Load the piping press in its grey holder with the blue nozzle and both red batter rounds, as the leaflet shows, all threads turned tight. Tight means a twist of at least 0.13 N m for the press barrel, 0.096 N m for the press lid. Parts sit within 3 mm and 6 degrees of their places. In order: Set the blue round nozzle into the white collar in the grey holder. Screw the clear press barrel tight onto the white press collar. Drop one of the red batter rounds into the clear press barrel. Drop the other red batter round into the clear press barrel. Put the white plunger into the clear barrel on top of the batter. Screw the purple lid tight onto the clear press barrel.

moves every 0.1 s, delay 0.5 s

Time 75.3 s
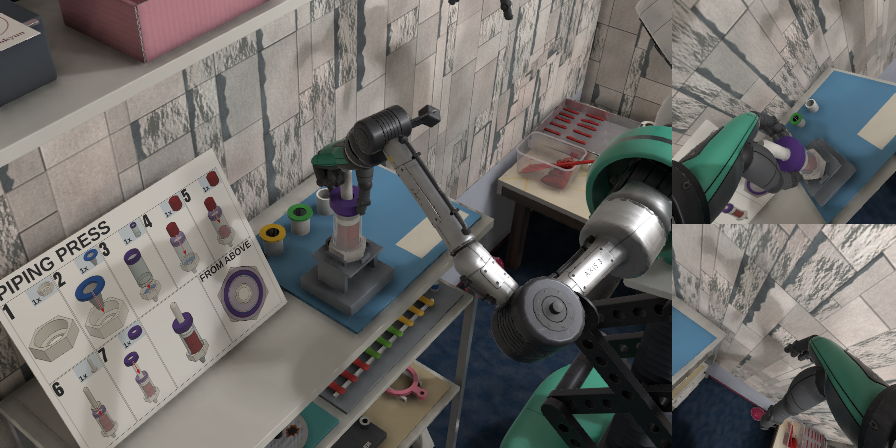C541 R575684619500600500418501558096t515488623i521606624m504606625r487607622l472604602e663672643 L512713510500600500548500412053t515487624i524420625m506419625r490458556l478458551e573702434

L501501501500508499500
hold
hold
hold
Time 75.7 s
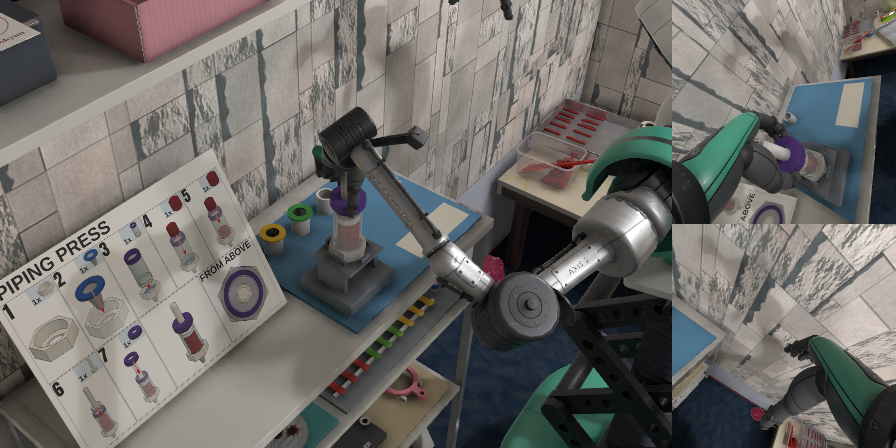C541 R575684619500600500418501558096t515488623i521606624m504606625r487607622l472604602e663672643 L512713510499600500499500400053t515487624i524420625m506419625r490458556l478458551e565709444

Li499503500m500504499r499499500
Lt500494500i500501500m500502500r500499500
L500502500500497499500t500501500i501500500m500500501r500501500
L500502500500491499500i500499500m500499500r500501500
